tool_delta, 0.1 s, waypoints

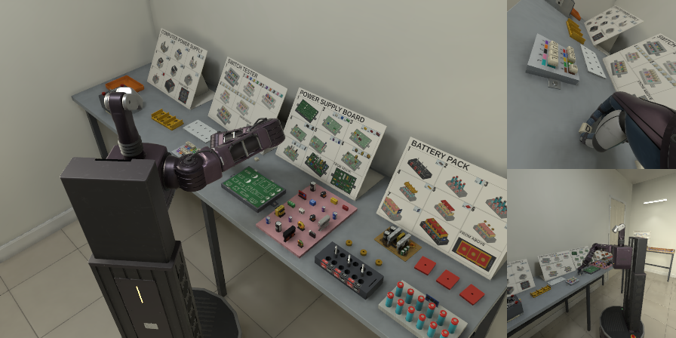R -211 1190 1498, 0 100 2, -5 -2 100, 5, tips 12 27 104, 13 52 105, 5 37 61, -8 34 54, -18 33 49. Base. Camera 1210, -4 64 77, 100 6 0

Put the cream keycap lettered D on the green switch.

R529522460500500527497t500503500i500498500m500499499r500500499l500500500 B500500500
